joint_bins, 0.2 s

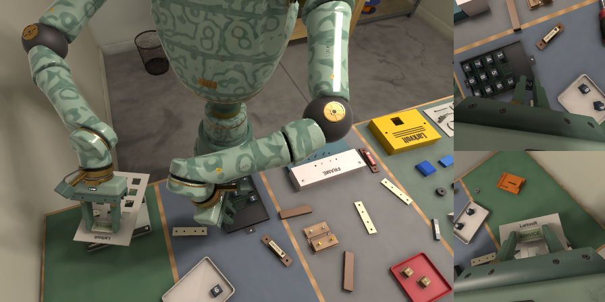R joints 70 23 -89 80 58 -64 -106, 604 -79 119, 58 15 -80, 25 -97 0, 52. L joints 68 22 -86 77 107 -126 17, 469 186 86, -11 36 -92, 99 11 -8, 15. Torso joints 445. Base. Camera 704 267 738, -53 -20 -83, -35 94 0

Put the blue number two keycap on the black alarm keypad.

128 128 128 128 128 128 128 98 131 128 118 127 145 123 162 21 128 128 128 128
